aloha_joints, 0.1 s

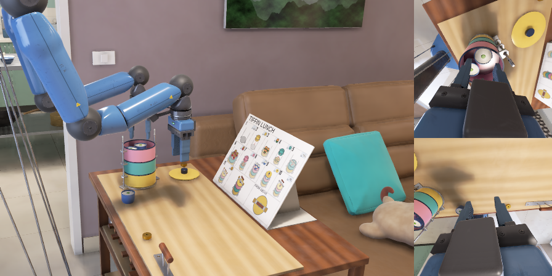R joints -10 16 95 0 -110 6, 519 -140 1016, 0 0 -100, 7 -100 0, 51. L joints -9 7 103 0 -110 72, 471 158 997, 1 0 -100, 89 -45 1, 51. Torso joints 838. Base. Camera 3 -1484 1539, 39 87 -31, 91 -40 3
[-0.149, 0.125, 1.794, -0.005, -1.912, 1.249, 0.54, -0.169, 0.274, 1.657, 0.002, -1.927, 0.097, 0.54, 0.838, 0.000, 0.000, 0.000]

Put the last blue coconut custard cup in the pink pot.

[-0.225, 0.126, 1.830, -0.005, -1.950, 1.208, 0.54, -0.168, 0.273, 1.658, 0.002, -1.927, 0.096, 0.54, 0.838, 0.000, 0.000, 0.000]
